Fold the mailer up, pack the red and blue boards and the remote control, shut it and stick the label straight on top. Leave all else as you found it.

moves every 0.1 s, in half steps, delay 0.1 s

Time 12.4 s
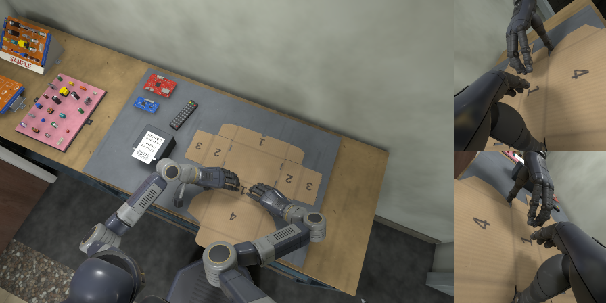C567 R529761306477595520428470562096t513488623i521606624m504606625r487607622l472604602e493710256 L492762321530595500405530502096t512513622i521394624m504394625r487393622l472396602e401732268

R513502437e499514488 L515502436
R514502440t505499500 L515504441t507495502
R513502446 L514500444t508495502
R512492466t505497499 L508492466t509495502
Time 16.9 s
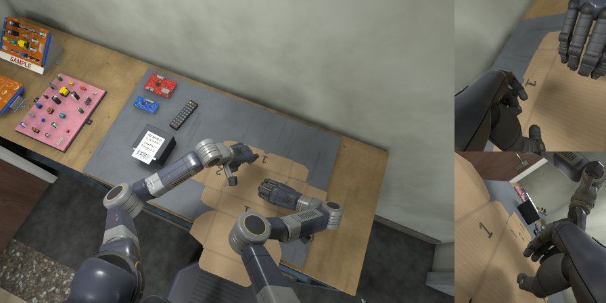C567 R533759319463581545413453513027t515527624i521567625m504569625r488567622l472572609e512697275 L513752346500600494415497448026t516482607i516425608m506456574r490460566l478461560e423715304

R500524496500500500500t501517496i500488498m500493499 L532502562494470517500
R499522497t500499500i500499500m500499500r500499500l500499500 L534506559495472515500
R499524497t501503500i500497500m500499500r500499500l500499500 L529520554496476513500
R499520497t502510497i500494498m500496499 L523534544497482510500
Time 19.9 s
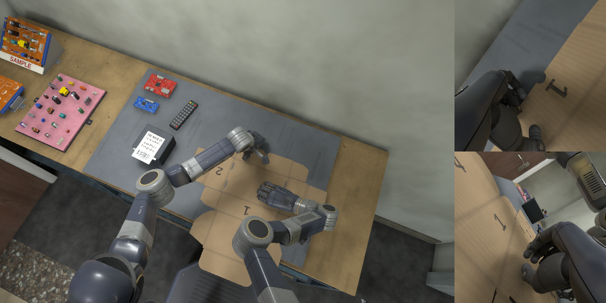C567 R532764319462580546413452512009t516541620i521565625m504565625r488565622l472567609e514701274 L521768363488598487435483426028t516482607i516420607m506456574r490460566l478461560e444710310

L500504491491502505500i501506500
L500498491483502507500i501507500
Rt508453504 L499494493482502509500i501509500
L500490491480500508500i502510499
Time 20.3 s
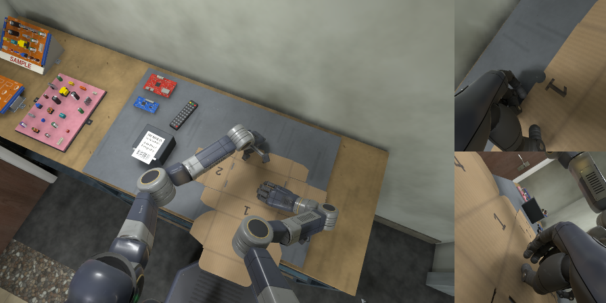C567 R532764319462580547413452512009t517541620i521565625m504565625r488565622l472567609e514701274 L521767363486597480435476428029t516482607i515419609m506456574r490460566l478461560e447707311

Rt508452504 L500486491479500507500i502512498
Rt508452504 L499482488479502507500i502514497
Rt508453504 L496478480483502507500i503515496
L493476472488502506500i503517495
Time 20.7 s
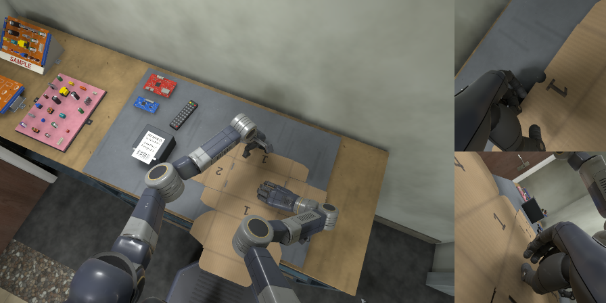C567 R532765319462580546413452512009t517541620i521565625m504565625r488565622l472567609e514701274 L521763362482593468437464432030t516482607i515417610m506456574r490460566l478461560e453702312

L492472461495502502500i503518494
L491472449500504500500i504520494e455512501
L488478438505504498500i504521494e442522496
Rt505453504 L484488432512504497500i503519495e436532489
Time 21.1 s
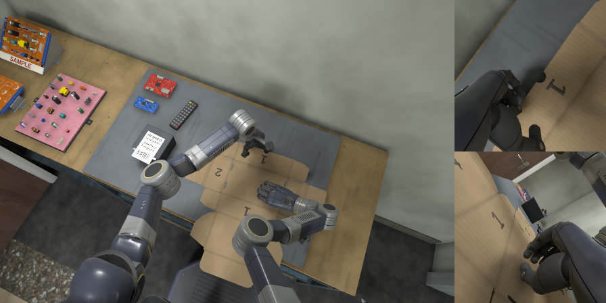C567 R532764319462580546413452512009t519541620i521565625m504565625r488565622l472567609e514700274 L519756358482593469437465431027t516482607i516423606m506456574r490460566l478461560e444703313

L480504430517504497500i502513499
L482500445519502494500i501505500
Rt506454504 L482508445516502494500i500502501
L482514445511500496500i500499501
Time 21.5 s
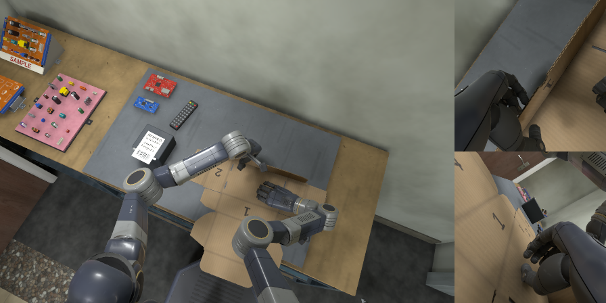C567 R532764319462580547413452512010t517540619i521565625m504565625r488565622l472567609e514701274 L515755345486597482435478427021t516481607i518435604m506456574r490460566l478461560e431712308

Rt506454505 L485520448505500498500i499498501
L490522457i499497501
L494516475i499497501
Rt506453504 L503504495i499498501e498494504
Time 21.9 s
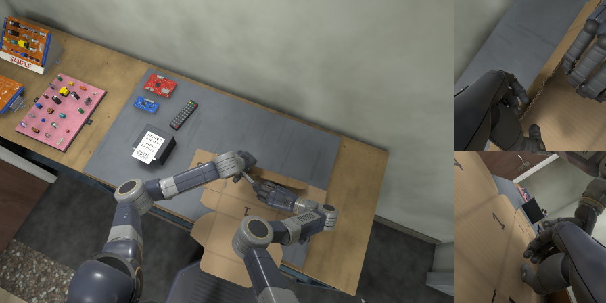C567 R532764319462580546413452512010t517540620i521565625m504565625r488565622l472567609e514700274 L512758336488598487435483426024t516481607i517429606m506456574r490460566l478461560e426718303

L513490520i499499502e513480520
L519476543i499498502e524470527
L524464561i499497502e532462531
L525458563e534458530
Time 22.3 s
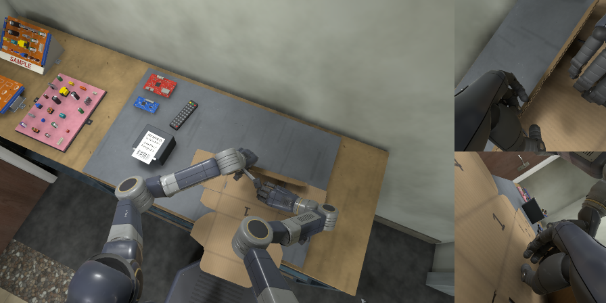C567 R531764319462580546413452512010t517540620i521565625m504565625r488565622l472567609e514701274 L514754343488598486435481427025t516482607i516426608m506456574r490460566l478461560e431711308

L523454553i500498500
L516460541i500499499
L509478522
hold
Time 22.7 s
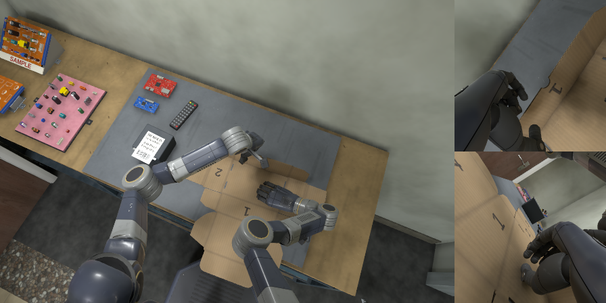C567 R532764319462580546413452512010t517540620i521565625m504565625r488565622l472567609e514700274 L518745353488598486434481427026t516481607i516424608m506456574r490460566l478461560e436705313

hold
hold
Rt505453504
hold
L505502503
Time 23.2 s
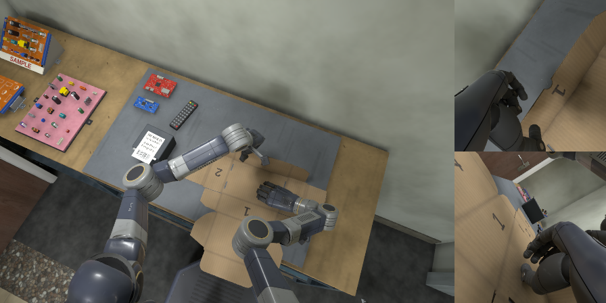C567 R532764319462580546413452512010t517540620i521565625m504565625r488565622l472567609e514700274 L518745353488598486434481427026t516481607i516424608m506456574r490460566l478461560e436705313

hold
L504502502
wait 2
R508516497497500496500 L474490494503512495500
R508500497 L446480487507524490500
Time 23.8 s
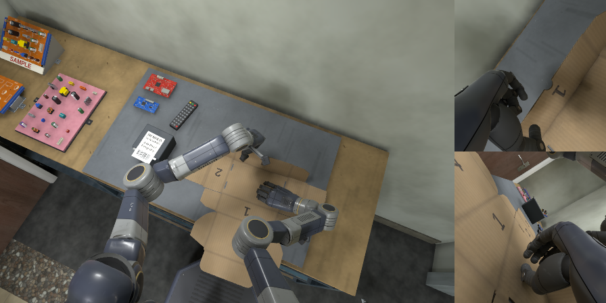C567 R531764319462580546413452512010t517540620i521565625m504565625r488565622l472567609e514700274 L518745353488598487433482428026t516481607i516424608m506456574r490460566l478461560e433706312

R509490495497500496500 L431474482511528486500
R511484496495500497500t503460501e503486508 L428472479511530486500e411526464
R513486506486500502500t502467499e516482512 L426474478510532485500e416522457
R515492519477500507500t502478499e532486516 L428478474510534485500e422524449
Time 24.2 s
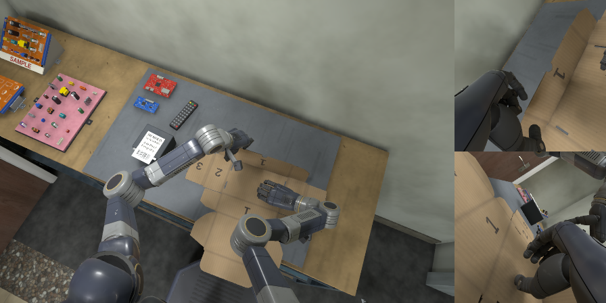C567 R532760319462582543413453512037t519514626i521565625m504565625r488565622l472567609e514697275 L502740351497600496418496443026t516481607i516424608m506456574r490460566l478461560e414712304

R517498528471500508500t501488499 L425486466510534485500
R517502535469500509500t500497500 L423498458507532486500
R515506534471500510500t496502500 L424514445503532488500
R513512528473500509500t496507501 L429530432501532489500
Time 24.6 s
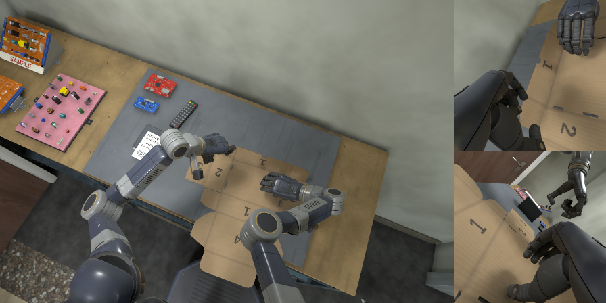C567 R535759325456586525416451523044t523506625i521565625m504565625r488565622l472567609e524695278 L485738343509600503407509465026t516482607i516424608m506456574r490460566l478461560e400720288

R509518518484500506500t494511501 L435542424500528491500
R504522506t493512500 L439548419499526493500e484542401
R497528501t492510500 L441550420497526492500e491534404
R496530500501502503500t490507499 L440550422497526492500
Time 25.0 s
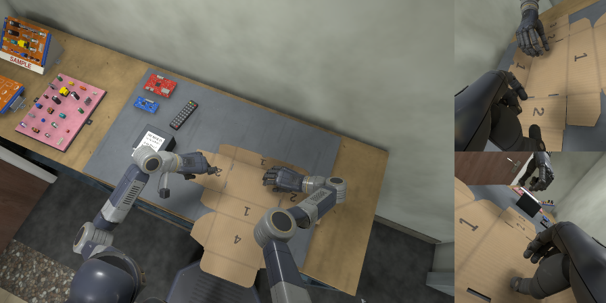C567 R537761328454587516417451528027t521523625i521565625m504565625r488565622l472567609e529696278 L471746326517599501402517486026t516482607i516424608m506456574r490460566l478461560e396730265

R496524500t491503500 L440552422496528494500
Rt492498500 L443550426496526494500
Rt493494501 L460536445497518496500
Rt494490502 L476522466498512499500
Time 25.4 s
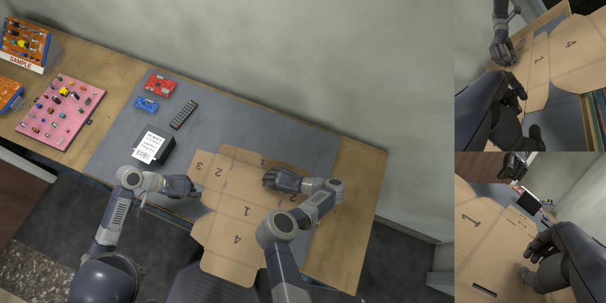C567 R536763328453587516418450528013t515537623i521565625m504565625r488565622l472567609e530698278 L459756311524597498403524504026t516482607i516424608m506456574r490460566l478461560e399735247

Rt494488502 L485516477498510499500e494496486
Rt495487503 L487514480498508499500e474484490
Rt495485503 L487512480501508498500e417438502
Rt495484503 L484514479498508499500e384402510
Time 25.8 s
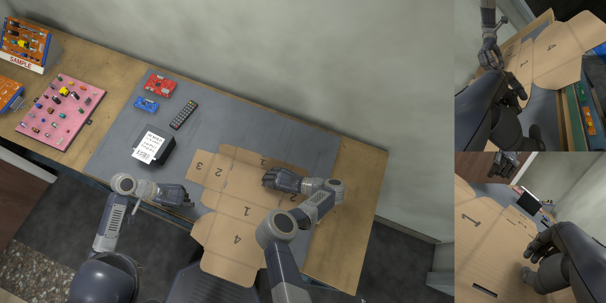C567 R536764328452586516418450528013t514537622i521565625m504565625r488565622l472567609e530698278 L456759306525597496404525511026t516482607i516424608m506456574r490460566l478461560e390729244

Rt495483503 L480516477496506498500e413414509
Rt496482503 L477520469497508496500e437424503
Rt496481503 L464530449499516493500e432404503
Rt496480503 L448542433499522493500e437394505
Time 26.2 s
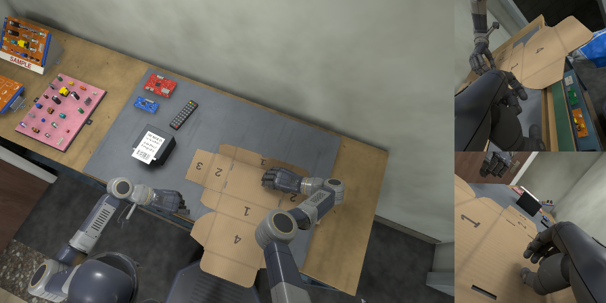C567 R536763328452586516418450528015t514535623i521565625m504565625r488565622l472567609e530698278 L451763299526596493405527517026t516482607i516424608m506456574r490460566l478461560e373709246

Rt496479503 L441546425499524493500e455408505
Rt496478503 L445544426500524491500e473434505
Rt496478502 L454538435502520492500e485458504
R504514497t496477502 L465528452501516494500e491474505
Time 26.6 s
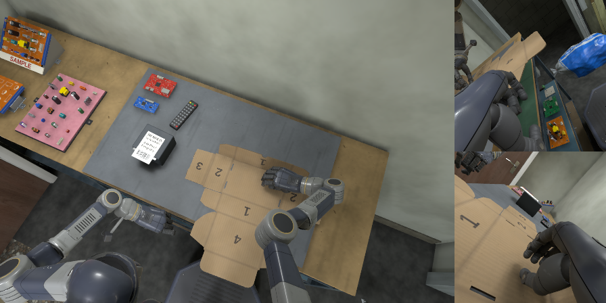C567 R535763328452586517418449528016t515534623i521565625m504565625r488565622l472567609e530698278 L438773283531594488411533533026t516482607i516424608m506456574r490460566l478461560e366693247

Rt496477502 L484514474499510497500
Rt496476503
hold
Rt496476503
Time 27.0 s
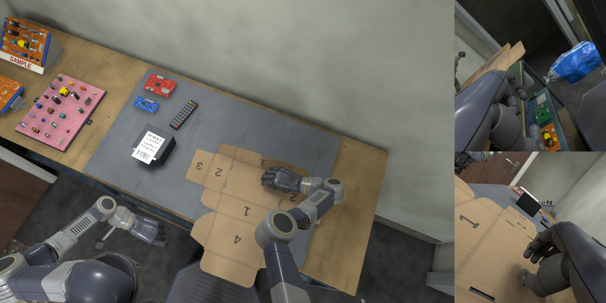C567 R535763328452586517418449528017t515533623i521565625m504565625r488565622l472567609e530698278 L435776278532594486414535538026t516482607i516424608m506456574r490460566l478461560e365692247

Rt497475503
hold
Rt497474503
L503498499
Rt497473502
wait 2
Rt496472502 Lt501499500i500499501
Lt519490503i500489505m500500510r500500502
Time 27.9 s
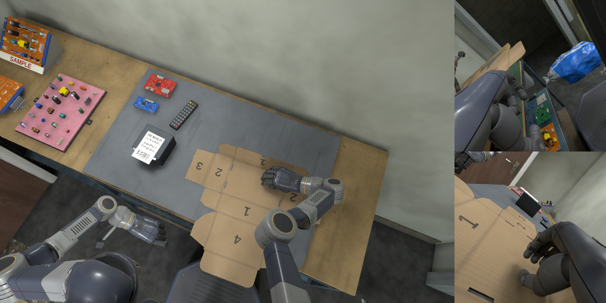C567 R535763328452586517418449527018t515532623i521565625m504565625r488565622l472567609e530697278 L435776278532594486414535538026t517481607i516424608m506456574r490460566l478461560e365692247

Lt541471499i501468508m498483538r499499520l501502507
Lt549451487i506446497m497435549r496468550l495487534
Rt497471502 Lt533439473i510447485m498401524r493415542l485449542
Lt502440467m500408489r493398508l478421519
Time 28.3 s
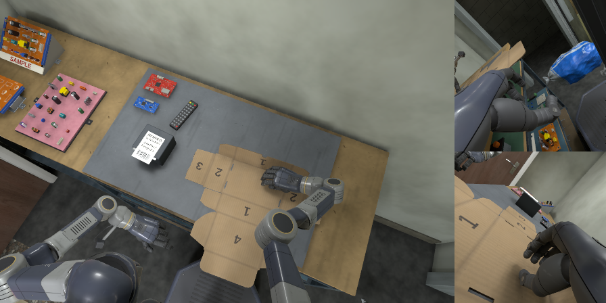C567 R535763328452586517418449527018t515532623i521565625m504565625r488565622l472567609e530697278 L435776278532594486414535538037t570437598i521371609m503398627r487430617l475449595e365692247

Lt491461474i506487489l485430493
Lt484480488i502495495l495466485
Rt496470502 Lt491495500m501496495r500493493l501489490
L505506498t494498502
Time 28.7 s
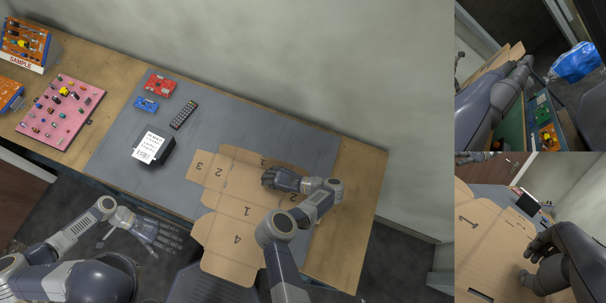C567 R535763328452586517418449527018t515532623i521565625m504565625r488565622l472567609e530697278 L435776278532594486414535538030t558397574i527357597m504348603r482356599l460381589e365692247

L518532491m500499499l500496496
Rt496470502 L533552483t499499499r500499499l500498498
L549550477t500500499e515540510
L565538476t500500499e514530522
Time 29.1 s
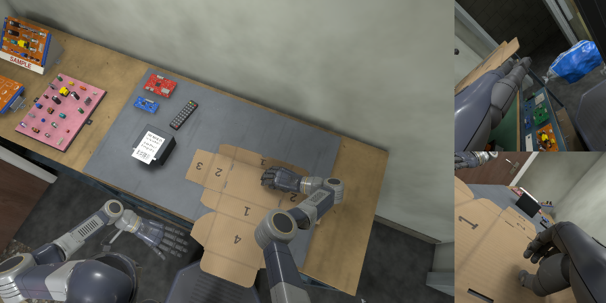C567 R535762328452586517418449527019t515531624i521565625m504565625r488565622l472567609e530697278 L441785275532594486414535538030t556396575i527356597m504346602r482355597l460377586e368699249

Rt497470501 L581518475e509514540
L583496476e507506541
L563470488e501494530
L540444504e494478522
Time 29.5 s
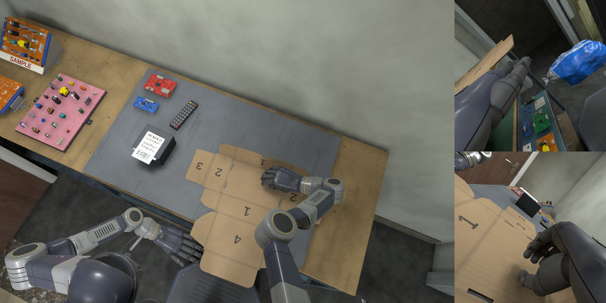C567 R535763329452586517418449527019t516531623i521565625m504565625r488565622l472567609e530697278 L457785271531594486414534538030t556396574i527356597m504346602r482355597l460377585e369701257

R507518495499500497500 L525422521e489462523
L523414536e490458531
L527420555
L532436571
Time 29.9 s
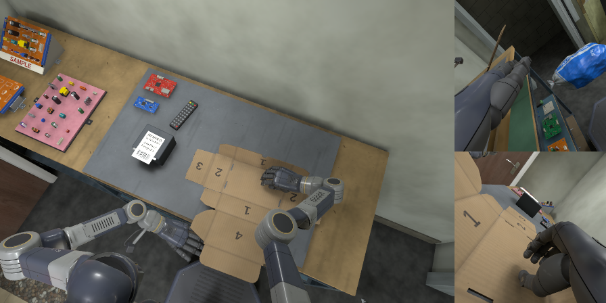C567 R535762328452586517418449527019t515531623i521565625m504565625r488565622l472567609e530697278 L462767279532594486414534538030t556396574i527356597m504346602r482355597l461377586e368693264

L540458582
Rt496469502 L547478587l499500499
L552498585
L551512578l499499499
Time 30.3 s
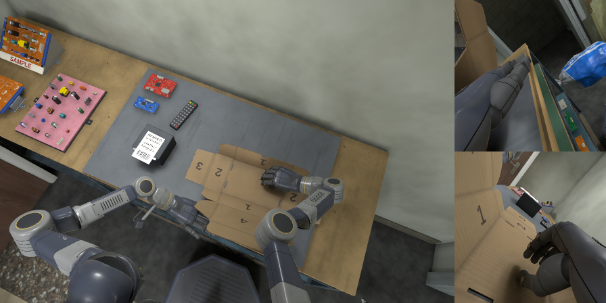C567 R535762328452586517418449527019t515531624i521565625m504565625r488565622l472567609e530697278 L472762297532594486414535538030t556396574i527356597m504346602r482355597l461378585e375696279

R507518495t496469501 L547522567l499500500e546524560
L545526559l498500500e545518553
L543520554l497500499e544516546
Rt501472501 L541512549l496499498e543512541
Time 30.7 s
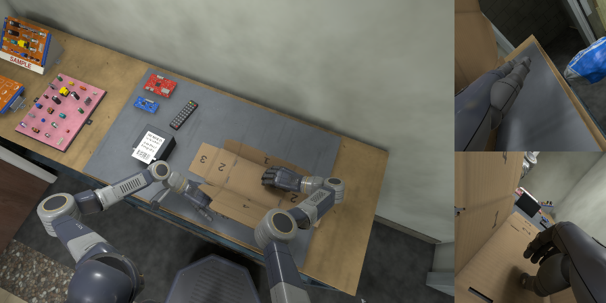C567 R536762329453586517418449527023t510527624i521565625m504565625r488565622l472567609e530697278 L481766310532594486415535538030t556396574i527356597m504346602r482355597l462378586e385701290

Rt504473501 L539508543e540508537
Rt507475501 L538504541l496500499e538504536
Rt509476501 L534502539l496500499e537502534
Rt511478501 L526502533l495499499
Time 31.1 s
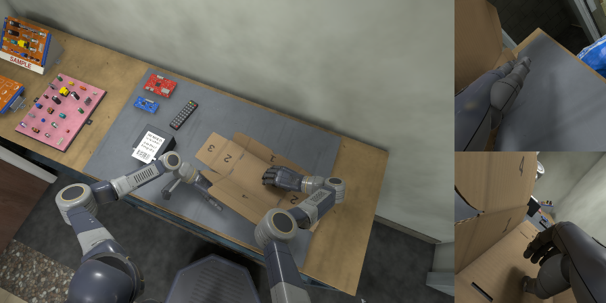C567 R536762329453587518418450527025t507526623i521565625m504565625r488565622l472567609e530697278 L489768318533594486415535538030t556396574i527356597m504346602r482355597l462378586e393703297

Rt513479502 L515500520
Rt515480502 L507500508l493499498
Rt516481503 Ll492498496
Rt517482503 L497500496
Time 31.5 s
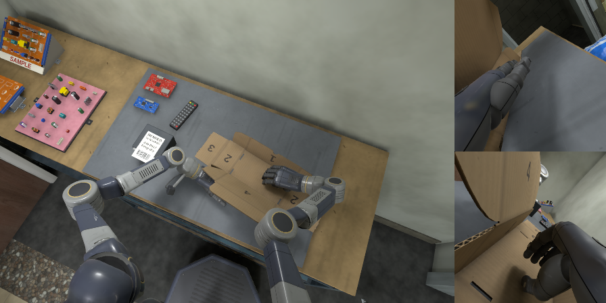C567 R536762329453587518418450527025t508525623i521565625m504565625r488565622l472567609e530697279 L490768321533593486415536539030t556396574i527356597m504346602r482355597l465378586e395704298

Rt518483503 L484500479l491498497
Rt518484502 L464498460l491499497
Rt518484502 L446494447l492499497e444484455
L430492444l495501500e438478445
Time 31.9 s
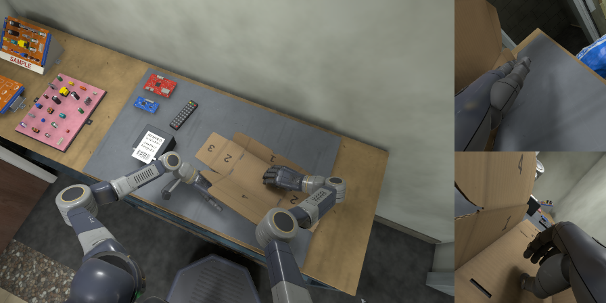C567 R537762329453587518418450527022t514528623i521565625m504565625r488565622l472567609e530697278 L484767314532594486414535538030t556396574i527356597m504346602r482355597l456378586e388702292

Rt515484503 L415490450l497502500e439478437
L409488467l503499499e446478438
L408486493l505498498e459478451
Rt510483502 L404486515l506499500e469476463
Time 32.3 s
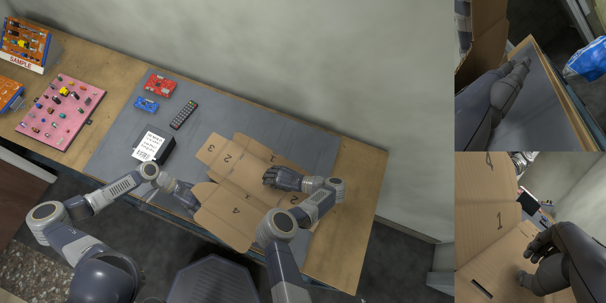C567 R537762329453587518418450527020t518530624i521565625m504565625r488565622l472567609e530697278 L464765307532594487414535538030t556396574i527356597m504346602r482355597l458380588e376698279

Rt508483502 L405486527l503499500e478474476
L413482529l501497497
Rt503482502 L432466531l500498497
L455454534
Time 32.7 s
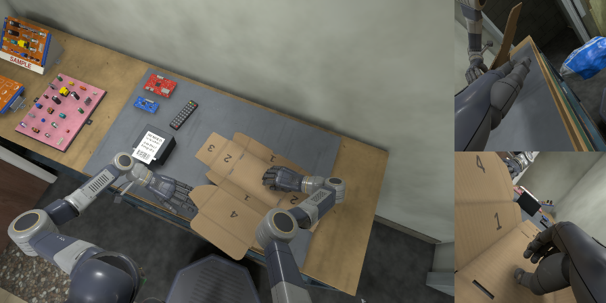C567 R536762329453587517418450527020t522530624i521565625m504565625r488565622l472567609e530697278 L445760314532594486414535538030t556396574i527356597m504346602r482355597l461378587e372693274

Rt500482502 L478446532l499499498e497466516
Rt498482502 L493452523e498468517
Rt497481502 L501472512
Rt496481502
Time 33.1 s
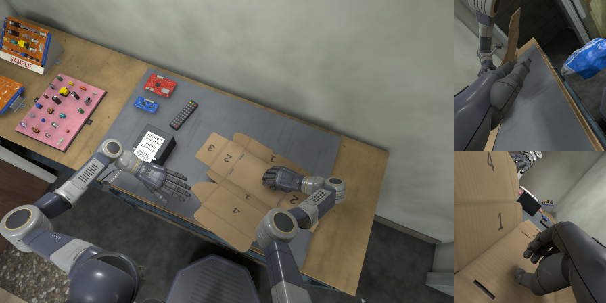C567 R536762328453587517418450527019t521531624i521565625m504565625r488565622l472567609e530697278 L442750319532594486414535538030t556396574i527356597m504346602r482356598l460377585e371687277

Rt495481502
Rt494481502 L501500498
Rt493481502 Lt501500501i500501501
Rt492481502 Lt514512507i497506507m500513511r500502502l500500501
Rt492481502 Lt522538524i493519517m499557524r502533520l502513511
